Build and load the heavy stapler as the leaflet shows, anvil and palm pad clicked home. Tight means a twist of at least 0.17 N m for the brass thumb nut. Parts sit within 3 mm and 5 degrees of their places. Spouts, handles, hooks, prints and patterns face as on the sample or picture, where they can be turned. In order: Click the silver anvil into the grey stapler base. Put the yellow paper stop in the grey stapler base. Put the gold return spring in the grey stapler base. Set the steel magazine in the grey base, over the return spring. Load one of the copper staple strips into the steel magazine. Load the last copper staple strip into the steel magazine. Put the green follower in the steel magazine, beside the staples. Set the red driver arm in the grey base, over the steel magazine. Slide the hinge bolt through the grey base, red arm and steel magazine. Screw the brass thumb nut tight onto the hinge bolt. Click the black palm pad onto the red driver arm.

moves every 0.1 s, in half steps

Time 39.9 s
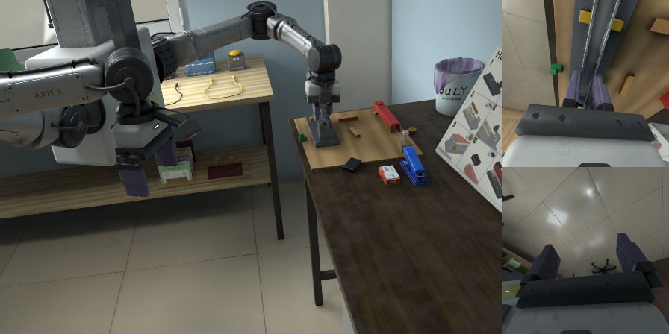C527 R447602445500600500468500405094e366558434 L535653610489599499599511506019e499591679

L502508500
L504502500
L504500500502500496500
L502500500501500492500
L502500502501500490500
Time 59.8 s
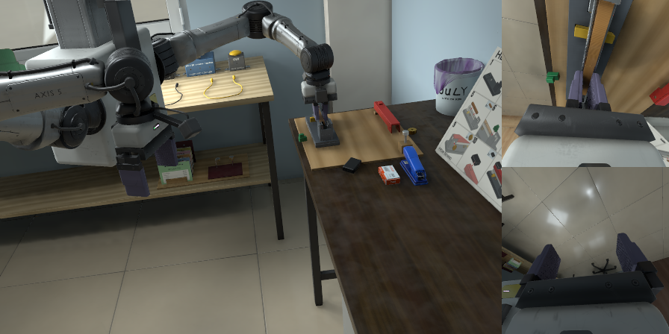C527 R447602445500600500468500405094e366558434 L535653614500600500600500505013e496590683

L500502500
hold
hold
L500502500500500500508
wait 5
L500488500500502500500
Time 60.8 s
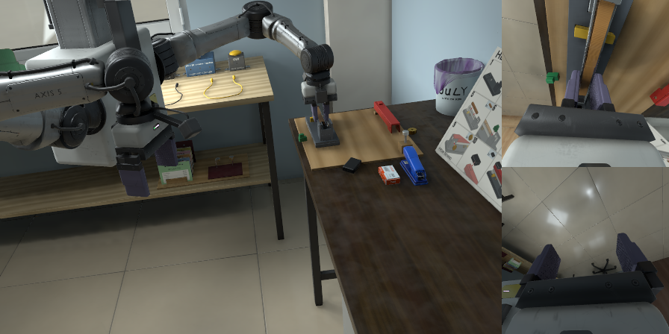C527 R447602445500600500468500405094e366558434 L535654614500600500600500505021e496590683

L500470500500504500500
L496462496500516500511
L487466491500536500500
L478478486500556500500
L476492484500566500500e502490496
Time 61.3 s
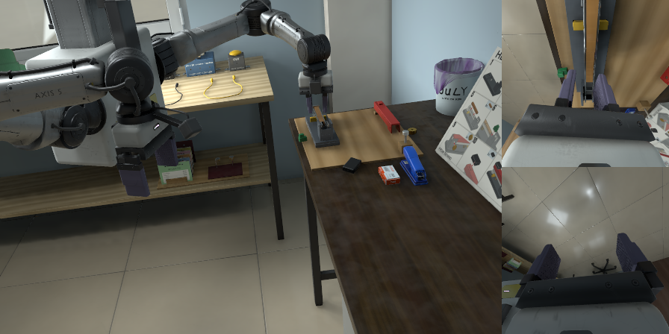C527 R447602445500600500468500405094e366558434 L532646612500600500598500479032e495588684

L474500485500572500500
L476500484500572500500
L474502485500572500500
L474502483500572500500
L474502483500574500500e505496491
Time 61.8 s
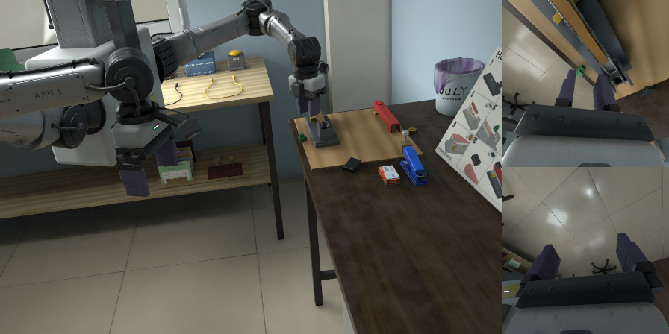C527 R447602445500600500468500405094e366558434 L525646607500600500562500422032e496588683

L476504484500574500500
L478518486500566500500
L481540488500552500500
L487550491500534500500
L494546497500516500500
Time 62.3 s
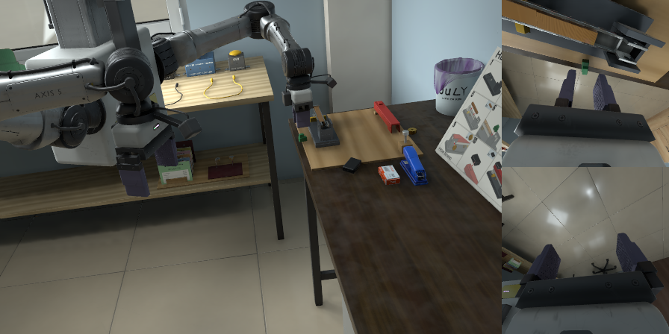C527 R447602445500600500468500405094e366558434 L520653604500600500513500401032e497591681

L500530500
L502514500
L500502500
hold
hold
hold
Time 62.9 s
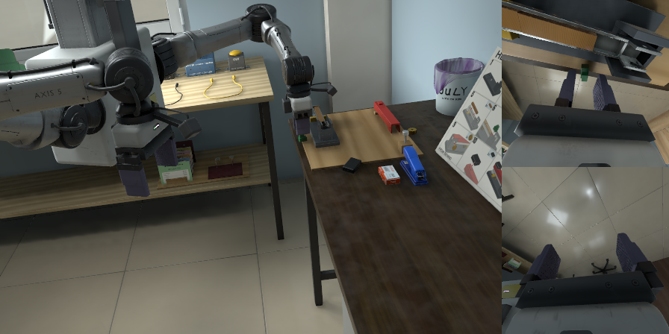C527 R447602445500600500468500405094e366558434 L519657604500600500511500401032e498592680

hold
hold
L502514500
L502528502
L500532500e504508496
L500526500e504506496
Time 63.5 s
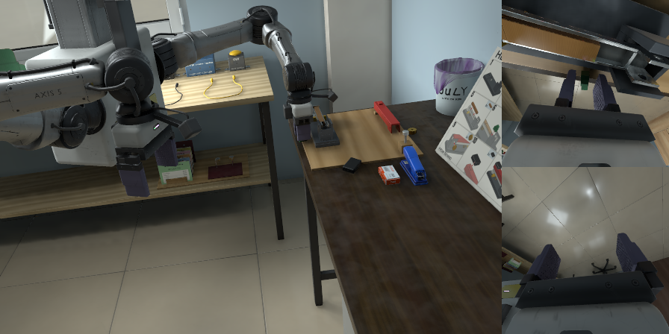C527 R447602445500600500468500405094e366558434 L520663604500600500511500401032e498594680

L502514500e502504498
hold
hold
L498498500500500500495
hold
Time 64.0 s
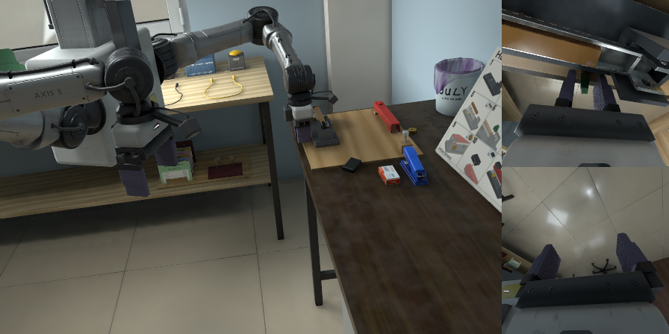C527 R447602445500600500468500405094e366558434 L520664604500600500511500401032e499595679

L500500500
hold
L500500500500500500495
hold
L500500500500500500495
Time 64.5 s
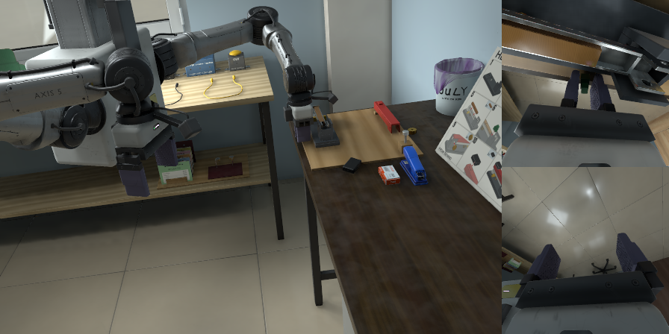C527 R447602445500600500468500405094e366558434 L520664604500600500511500401017e499595679

hold
L500500500500500500495
hold
L500500500500500500496
hold
L500498500
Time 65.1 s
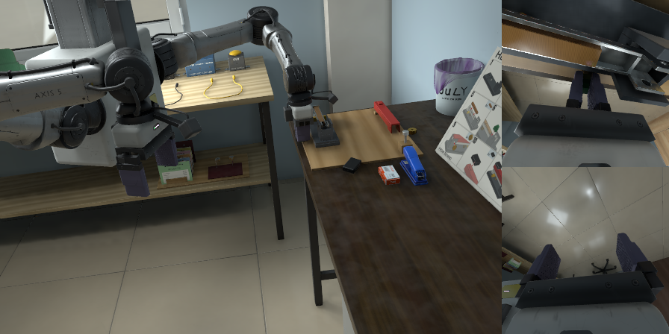C527 R447602445500600500468500405094e366558434 L520664604500600500511500401012e499595679

L500484500
L500464500
L502442496
L505428487
L516440460e518466464
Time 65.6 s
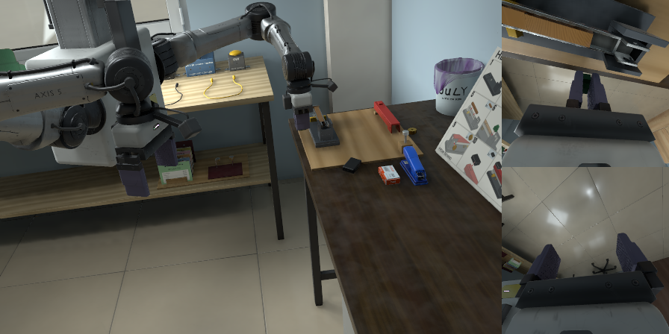C527 R447602445500600500468500405094e366558434 L520652603500600500511500401012e498590680

L527464431
L531486410
L532500406
L531516412
L526534425
